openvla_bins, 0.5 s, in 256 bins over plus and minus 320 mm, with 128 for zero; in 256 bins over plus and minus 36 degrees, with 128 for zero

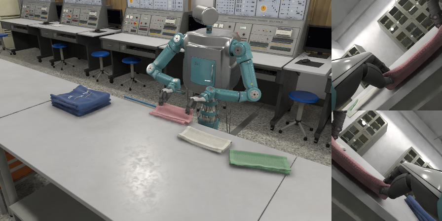R -29 -43 1860, -36 91 -22, -40 -36 -84, 3, tips 16 34 125, 22 51 126, 9 52 126. L 138 11 1743, -46 88 -16, 49 39 78, 3, tips 15 -34 125, 22 -52 126, 4 -52 127. Base. Camera 1598, 0 -91 -42

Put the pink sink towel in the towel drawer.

124 115 116 171 140 102 0 128 128 128 128 128 128 128 128 128 124 115 116 167 143 96 0 128 128 128 128 128 128 128 128 128 128 128 128
